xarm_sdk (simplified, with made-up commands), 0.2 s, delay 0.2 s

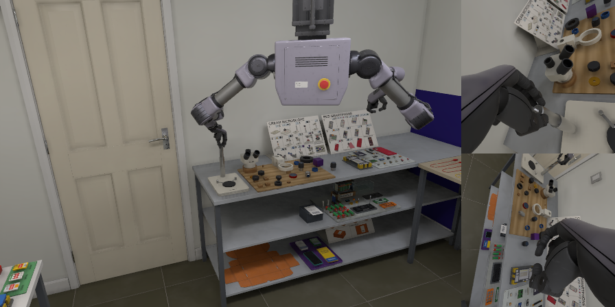R 458 -353 1213, 34 -25 -91, 11 97 -23, 4, tips 15 33 108, 22 60 109, 5 44 74, -11 40 66, -27 38 59. L 418 525 1008, -1 1 -100, -93 36 1, 15, tips 15 -31 124, 21 -59 125, 5 -63 125, -12 -43 56, -28 -40 51. Base. Camera -1480 -14 1639, 92 23 -33, 23 -97 -5
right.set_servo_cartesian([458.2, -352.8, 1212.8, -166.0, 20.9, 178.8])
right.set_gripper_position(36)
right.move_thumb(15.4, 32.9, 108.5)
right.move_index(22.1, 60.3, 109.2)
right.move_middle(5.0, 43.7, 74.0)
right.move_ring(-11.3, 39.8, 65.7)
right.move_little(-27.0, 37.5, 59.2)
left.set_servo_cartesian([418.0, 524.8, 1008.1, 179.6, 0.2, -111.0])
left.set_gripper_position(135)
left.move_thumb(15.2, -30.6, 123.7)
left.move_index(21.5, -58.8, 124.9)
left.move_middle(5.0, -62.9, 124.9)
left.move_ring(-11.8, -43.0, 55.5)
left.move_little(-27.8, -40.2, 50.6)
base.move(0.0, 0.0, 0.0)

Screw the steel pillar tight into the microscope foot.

right.set_servo_cartesian([457.9, -352.8, 1212.5, -166.1, 20.8, 178.8])
right.set_gripper_position(37)
right.move_thumb(15.1, 32.3, 108.5)
right.move_index(22.3, 60.8, 109.1)
right.move_middle(5.0, 43.8, 73.7)
right.move_ring(-11.5, 40.0, 65.2)
right.move_little(-27.0, 37.7, 58.5)
left.set_servo_cartesian([415.6, 529.9, 1008.1, 179.7, 0.4, -154.8])
left.set_gripper_position(7)
left.move_thumb(15.1, -50.6, 116.8)
left.move_index(20.5, -49.2, 121.5)
left.move_middle(5.0, -51.9, 120.0)
left.move_ring(-11.6, -42.6, 55.8)
left.move_little(-27.5, -39.9, 51.0)
base.move(0.1, 0.1, 0.0)
